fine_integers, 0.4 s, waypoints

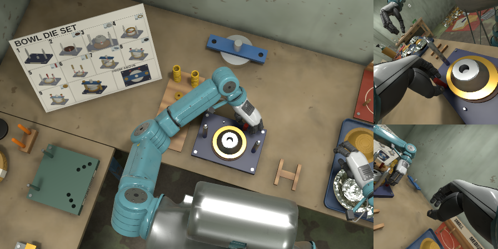R 411 -256 193, 40 31 -86, 71 48 51, 19, tips 15 30 125, 23 64 125, 6 64 125. L 460 28 59, -6 -2 -100, 26 96 -3, 23, tips 15 -28 124, 24 -66 125, 6 -66 125. Base. Camera 18 75 1489, 26 9 -96, 30 -95 -1
41072,-25632,19282,13197,25099,6998,1889,1459,2976,12485,2347,6354,12525,627,6376,12505,46002,2803,5919,-4081,-30568,377,2290,1473,-2804,12433,2365,-6584,12537,646,-6603,12526,0,0,0

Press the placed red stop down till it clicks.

41094,-25604,19306,13196,25099,6998,1944,1469,2978,12489,2345,6361,12523,625,6321,12501,46002,2801,6519,-4083,-30568,379,2271,1478,-2816,12434,2381,-6610,12541,638,-6633,12528,-7,-1,0
